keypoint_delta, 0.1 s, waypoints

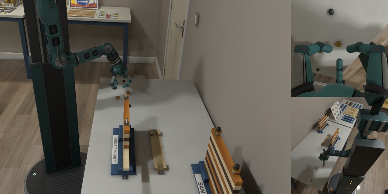R -110 777 1443, 0 100 0, -100 0 -1, 41, tips 0 -29 136, 25 14 136, -25 14 136. Base. Camera 864, 3 50 87, 100 -6 0

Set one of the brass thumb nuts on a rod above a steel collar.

R499530518495501505504501499t500500500i500500500m500500500 B500500500
